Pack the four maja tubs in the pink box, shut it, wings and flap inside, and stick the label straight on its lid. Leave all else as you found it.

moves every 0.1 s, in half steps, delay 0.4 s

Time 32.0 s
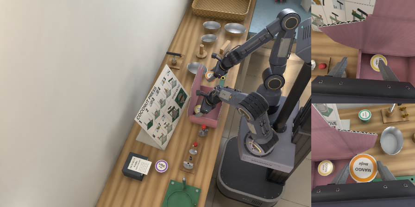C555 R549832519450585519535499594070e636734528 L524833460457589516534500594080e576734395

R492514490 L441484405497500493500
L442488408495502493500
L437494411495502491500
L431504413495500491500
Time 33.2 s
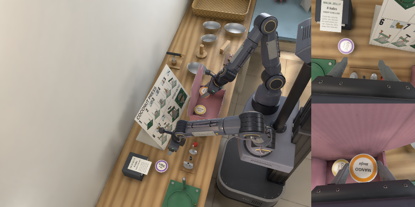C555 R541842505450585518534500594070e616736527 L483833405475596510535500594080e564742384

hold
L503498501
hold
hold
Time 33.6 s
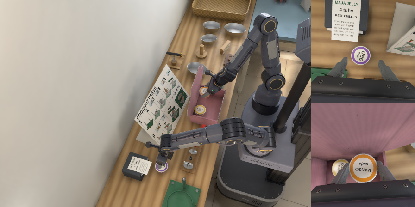C555 R541842505450585518534500594070e616736527 L471847394481598508535499594080e550751384

hold
L503496503
R501498504 L504496505
hold
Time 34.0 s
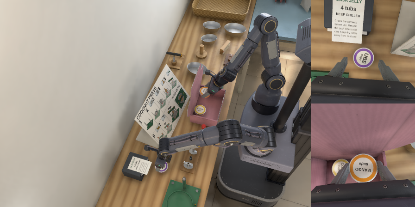C555 R541842505450585518534500594070e616736527 L471848394480598507535500594080e550751384

hold
hold
R498534501500502500500
R495570504
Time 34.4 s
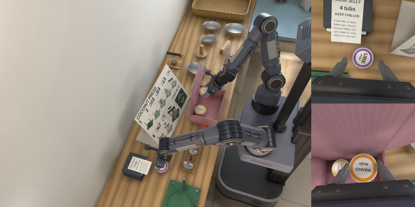C555 R541842506450585518534500594070e616736527 L471848395480598507535500594080e550751384

R494582502
R499572503
R501552502
R500532500
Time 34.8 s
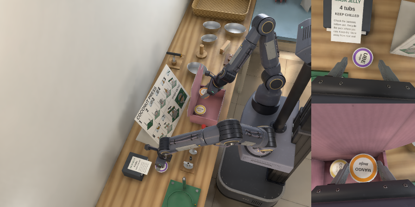C555 R540852506450585519535500594070e608739526 L471848395480598507535500594080e550751384

R502514499
hold
hold
R503500501500500500510 L503498501500500500510
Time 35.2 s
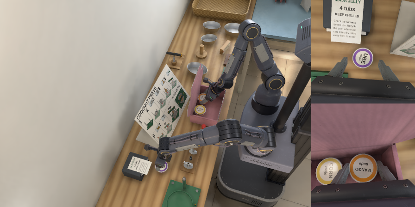C555 R539862506450585518535500594070e596745526 L471848395480598507535500594080e550751384

hold
hold
hold
hold
hold
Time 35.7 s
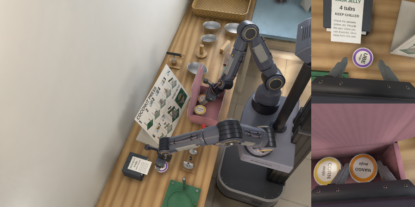C555 R539862506450585519535500594075e595745526 L471848395481598507535500594080e550751384

R502494499
R502478499
R506454500
R511424502
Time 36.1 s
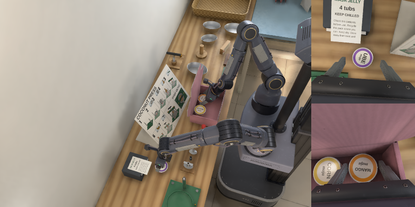C555 R539862506450585519535500594080e595745526 L471848395481598507535500594090e550751384

R516404509
R519398523499500498500
R520402542499500496500
R521410561498500494500
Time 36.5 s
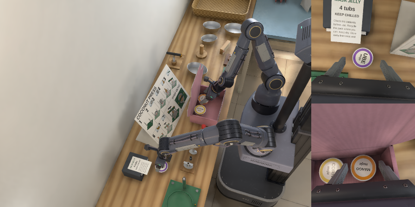C555 R541850507450585519535500594080e605740526 L471848395481598507535500594090e550751384

R519416574
R519422574499500496500
R518420577499500496500
R517420579500500496500
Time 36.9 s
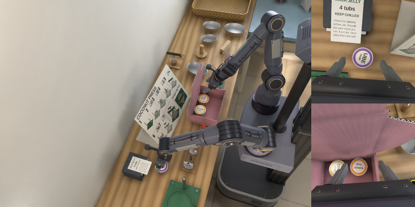C555 R544832515452586518535500594080e631735529 L471848395481598507535500594090e550751384

R507426581500500496500
R478448579498500494500
R447476575 L500498500
R421508564500500496500
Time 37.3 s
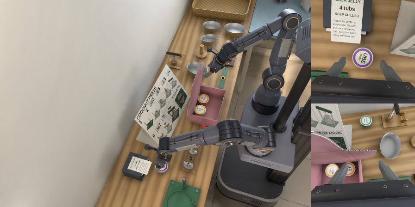C555 R547815531454587517535500594080e647734527 L471848395481598507535500594090e550751384

R411528546500500496500
R408542532499500496500
R409550525499500498500
R409554519499500498500
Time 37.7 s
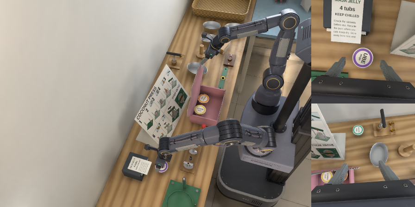C555 R537809546457589515535500594080e637735530 L471848395480598507535500594090e550751384

R408558515499500498500
R409560515499500498500
R409564515501500497500
R412568516501500497500
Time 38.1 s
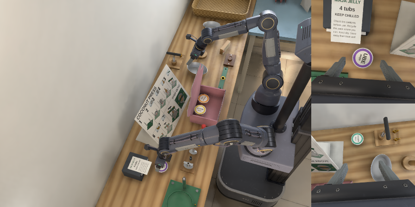C555 R517819553460591514535500594080e615741536 L471848395480598507535500594090e550751384

R416572514499500498500
R428578512499500498500
R441580509499500498500
R467552504
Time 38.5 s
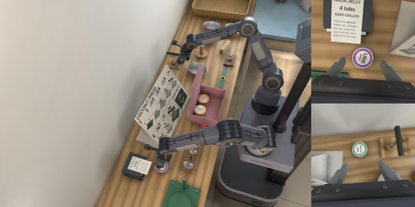C555 R497833556463592514535500594080e593753539 L471848395480598507535500594090e550751384

R489518500
hold
hold
hold
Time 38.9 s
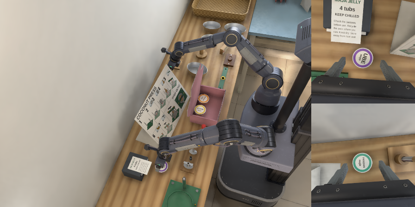C555 R485848559466593513535500594080e579767540 L471848395481598507535500594090e550751384

hold
R499528498500500500510 L501530502
R499556496 L501558502498498501500
R499560496 L500562500
R500542500 L500542500
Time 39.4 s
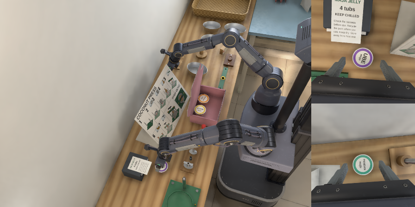C555 R485848558465593513535500594080e579767540 L471848395481598507535500594090e550751384

R504534500 L504534499
R504532500 L502532499
R502520499 L502520499
hold
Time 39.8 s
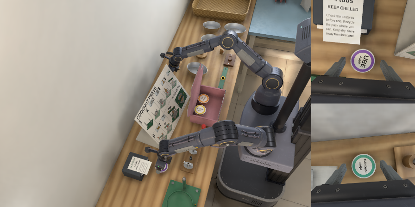C555 R484858558465593513535500594090e576771540 L470858395480598506534500594090e545755384

hold
hold
hold
hold
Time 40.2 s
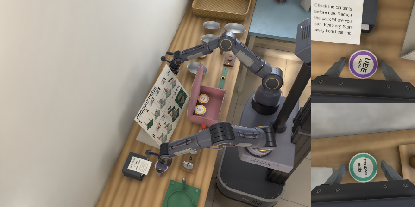C555 R484864558465593513535500594090e574773540 L470864395480598506534501594090e543757384

R503498501500500500473 L503498501500500500473
hold
hold
L500498500
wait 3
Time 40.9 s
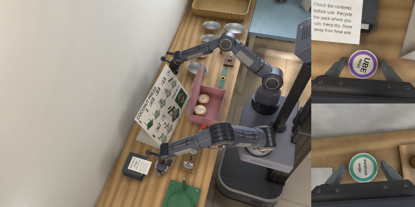C555 R484863558465593513535500594090e574773540 L471864395480598506534501594085e543757384

hold
L502498499500500500490
R502498499500500500490
hold
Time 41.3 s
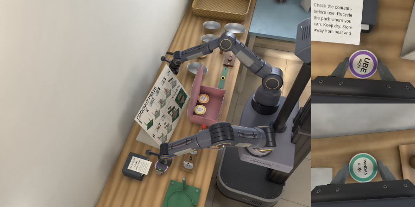C555 R484863558465593513535500594071e574773540 L470864395480598507534500594070e543757384

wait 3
R504482500 L503484501
R510452498 L506458504
R524422495 L511432511
R542406493e551442504 L520414518
R556402490e563434504 L529410532
R569406489e570432497 L541418547500502500500
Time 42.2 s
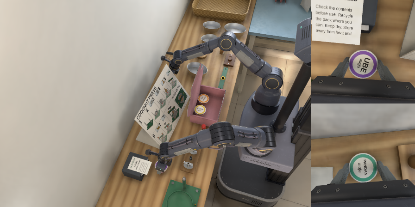C555 R485857558465593513535500594071e576771540 L471858395480598506534501594070e545755384

R574412487 L549428556
R579420488 L554438559
R582422486 L556450564
R585424483 L561468571
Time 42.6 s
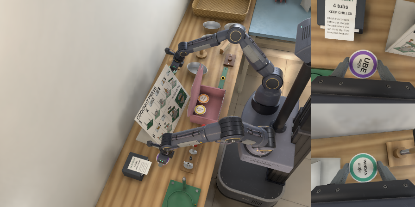C555 R498837555465593513535500594071e590756540 L478841403480598507534501594070e555746386

R588426478 L565482576
R587432476 L564492574
R589436469 L550496560
R593442463 L526498531
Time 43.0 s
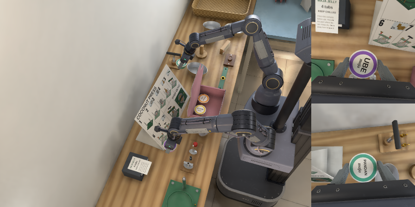C555 R515820552465593513535500594071e608743537 L490832418480598506535501594070e566739388

R591452453
R589464441
R582486427
R564514414
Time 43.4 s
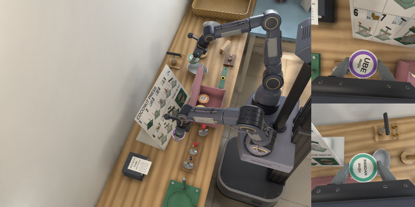C555 R534807546464592513535500594071e629736532 L498831428480598506535501594070e570737390

R542538407
R524554405
R511564408
R502568409
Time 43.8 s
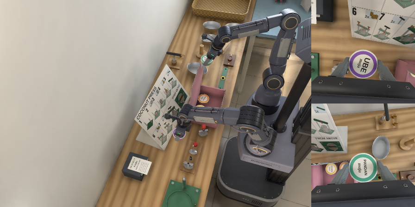C555 R548806532465593514535500594071e646734527 L498831428480598507535500594070e570737390

R497572412498500501500
R493572413
R494556434
R499526468
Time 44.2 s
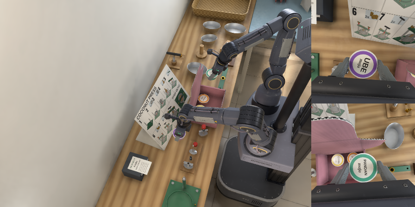C555 R551821510465593514535499594071e640734528 L498831428480598507535501594070e570737390

hold
hold
hold
B496499500
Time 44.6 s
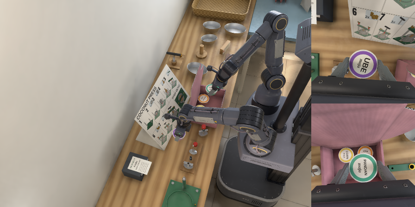C555 R550831499465593513535500594071e626734527 L498831428480598507535500594070e570737390

B485495500
B470490501
B457486501
B451484501
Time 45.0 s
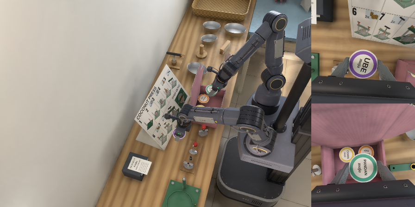C555 R550831499465593513535500594071e627734527 L498831428481598507535500594070e570737390

B451483501
B457485501
B468490501
B483495500
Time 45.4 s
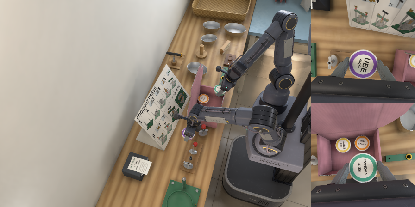C555 R568830498464593513535500594071e645734526 L516831427480598507534500594070e588737388

hold
hold
hold
hold
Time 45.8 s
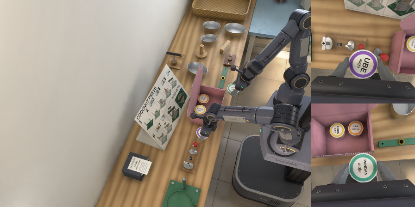C555 R583830498464592513534500594071e659734526 L531831426480598507534501594070e603737388

R468504495
R430512490
R412520486
R416526486
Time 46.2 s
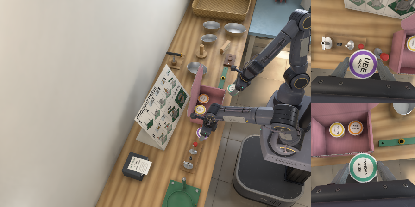C555 R582831498465593513534500594071e659734526 L530831426480598507534500594070e602737388

R428540495
R443548502
R465534504
hold
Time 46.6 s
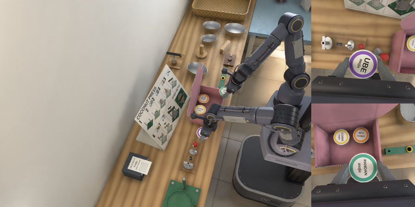C555 R565835495465593513535500594071e641738523 L530831426480598507534501594070e602737388

R502498499
hold
R502504499
R497534503
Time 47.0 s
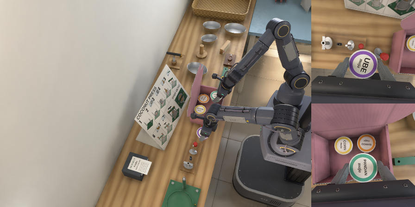C555 R557842495465593513535500594071e632742522 L530831426480598507534500594070e603737388

R493568505
R492578503
R496570501
R500552500
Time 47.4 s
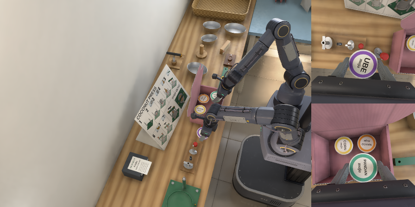C555 R557845495465593513535500594071e629743521 L530831426480598507534500594070e603737388

R502532499
R503514501
hold
hold
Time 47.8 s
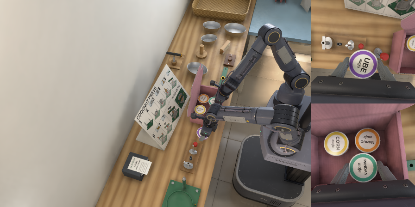C555 R555860496465593513535500594071e620748517 L530831426480598507534500594070e603737388

R502498499
hold
hold
R503498501500500500510
R503498501500500500509
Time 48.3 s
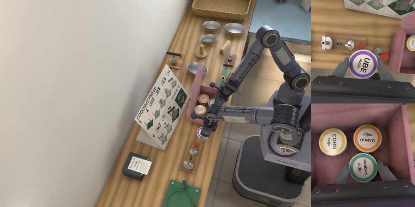C555 R555863496465593513535500594071e619748517 L530831426480598507534500594070e603737388

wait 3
R502500499
R502488499
R504468499
R509442501500498500500
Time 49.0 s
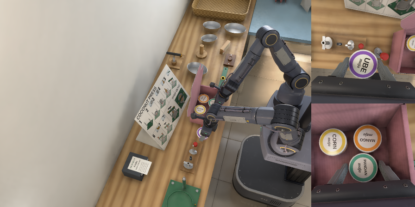C555 R555862496465593513535500594080e619748517 L530831426480598507534500594070e603737388

R513418501499496498500
R516416503499488498500e557478539
R513438506502474495500
R510456511504464494500 L512492521
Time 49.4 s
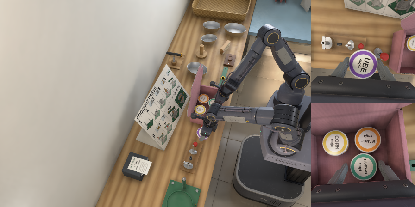C555 R556856496465593513534500594080e623746519 L530831426480598507534500594070e603737388

R509460514504462492500 L533482556
R509464520502462493500 L550478584
R510470526502462495500 L554486595
R511472530504462494500 L551502596
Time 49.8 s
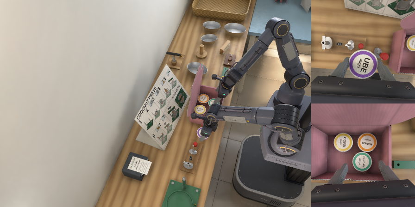C555 R558842497466594508517498598080e633742526 L531831428481598507534500594070e603737389

R511472530504462492500 L546514596
R511474530504460492500 L545524594
R511474530504460494500 L545528592502502499500
R513472529504462494500 L534540587
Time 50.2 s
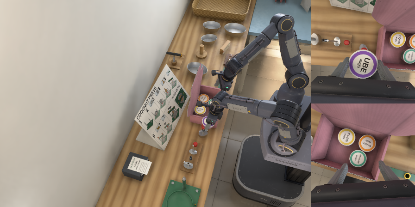C555 R560835502469595501489496599080e640742533 L541829447480598506534501594070e603736394

R513474529504462492500 L516554577
R512474532504462492500 L506552556
R511474530504462492500 L502524523
R513472529504462494500 L501504504
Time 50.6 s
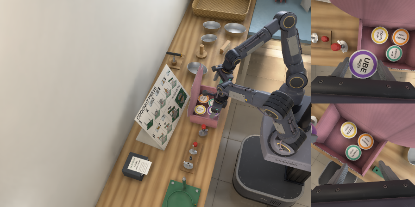C555 R562829508475597495461494592080e645743538 L550835467481598507535500594070e598738407

R514472531504462494500
R510478526502470495500
R505490513
hold
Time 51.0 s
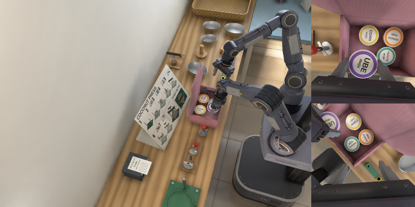C555 R565824515482598491436495577080e648744541 L550842474481598507535500594070e594740414

hold
hold
hold
R501498497 L501498497
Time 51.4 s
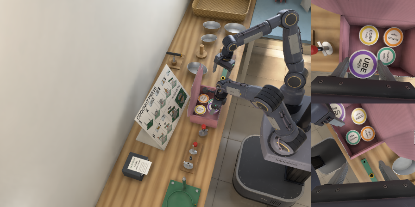C555 R566821519485598490427496568080e648744543 L550842474481598507535500594070e594740414

L500498496
R501498497
R501498497
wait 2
L494534502501498502500
L489568504
L489582504
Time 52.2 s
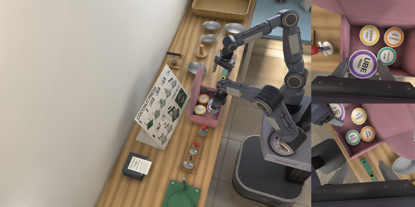C555 R566821519485598490427496568080e648744543 L550842474481598507535500594070e594740414

L494572502
L497552499
L499532498
L499514498
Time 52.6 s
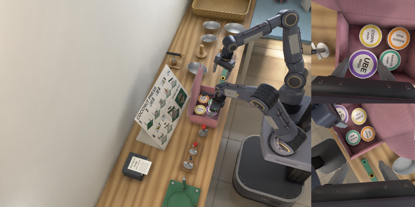C555 R565821519485598490427496568080e648744543 L548856475480598507534500594070e590744421

hold
L502498499
hold
R501498497500498500460 L502498499500500500510
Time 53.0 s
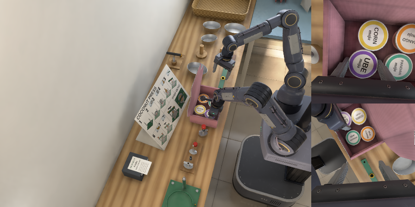C555 R566821519485598490427496568080e648744542 L547863475480598507534500594070e587747425

R501498497500500500460
R502498499500500500460
R502500499502500499460
R502500499502500499466
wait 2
